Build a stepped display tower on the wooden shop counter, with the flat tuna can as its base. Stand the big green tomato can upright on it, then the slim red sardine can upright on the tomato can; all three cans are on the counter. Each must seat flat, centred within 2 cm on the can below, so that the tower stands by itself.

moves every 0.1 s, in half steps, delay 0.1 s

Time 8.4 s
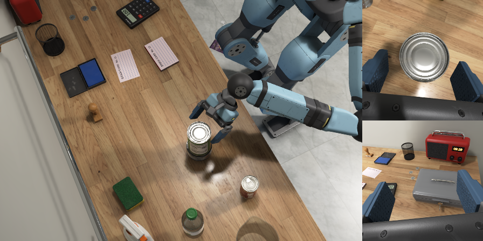C566 R435787603427519434432489572094e531849666 L500824389441567454438500579094e620819386

L591488464503484494500e586436479
L591502442503482494500
L583512428506482495500
L568524417506482495500
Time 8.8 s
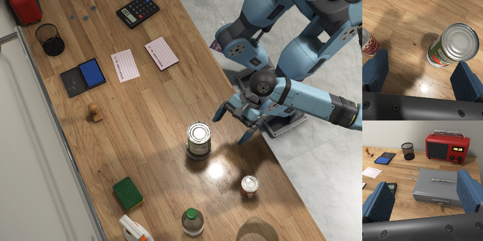C566 R435786603427519434432489572094e531849666 L519820382449569449429500571094e638806382

L556530412504482496500
L544536412503482497500
L536538417502484496500
L522538435502486496500
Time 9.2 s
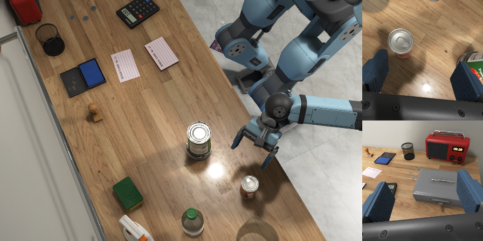C566 R435787603427519434432489572094e531849666 L533827361459573445419500559094e652790381

L511532455503490497500
L504518478
hold
hold
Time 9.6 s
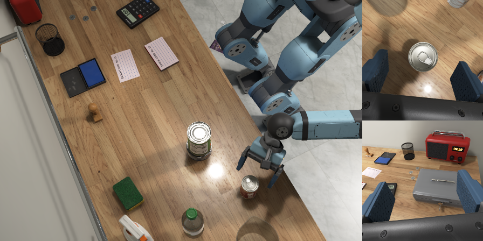C566 R435787603427519434432489572094e531849666 L535833353463574444416500555094e652791381

hold
L492526491
L485552484500498500500
L483562481
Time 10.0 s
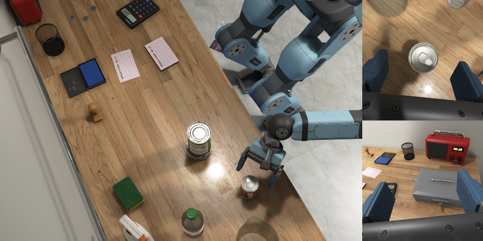C566 R435787603427518434432489572094e531849666 L535835352464574444416500555094e651793382

L484560479
L487548485
L491530490500500500460
L496516496500500500460
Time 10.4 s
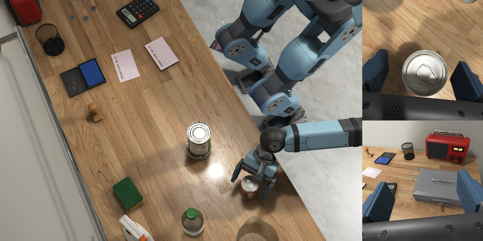C566 R435787603427519434432489572094e531849666 L531848348464575444416500554094e647805384

L499506499499500501460
L500500500499500501460
L500500500500500500460
L500500500500500500490
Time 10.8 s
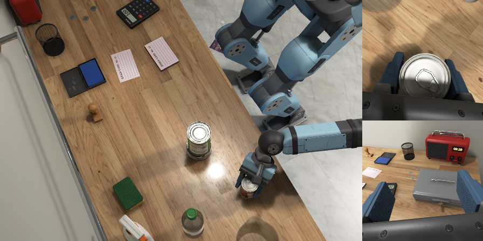C566 R435787603427519434432489572094e531849666 L531850347464574443416500554054e646806384

L500500500500500500490
L500500500500500500490
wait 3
L499476501500502500500
L494450505500504500500
L485426513500508500500e498466486
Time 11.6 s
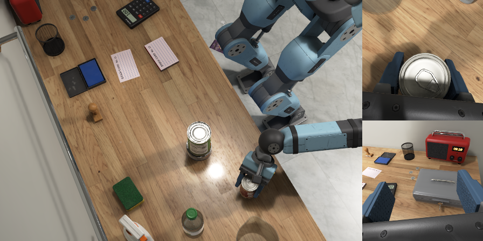C566 R435786603427519434432489572094e531849666 L530846347463574444416500555054e647805384

L476412521500512500500
L467408529500516500500
L460414536500516500500
L452418543500514500500
